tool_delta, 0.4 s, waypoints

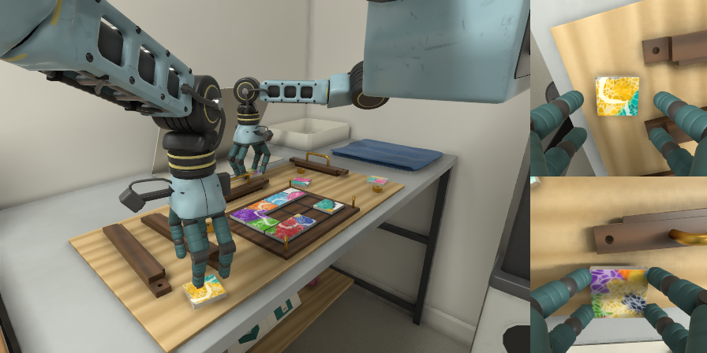R -46 285 845, 0 100 0, -75 0 -66, 44, tips 19 -30 130, 19 31 131, -19 31 131, -19 -30 131. L -95 265 384, 0 100 0, -52 0 86, 58, tips 19 37 130, 19 -37 131, -19 -37 131, -19 37 131. Base. Camera 332, 0 34 94, 100 1 0

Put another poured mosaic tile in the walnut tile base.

R547517440500500427485t500511497i500480495m500481495r500518495 L500500500500500500501t500501500i500499500m500499500r500500500 B500500500
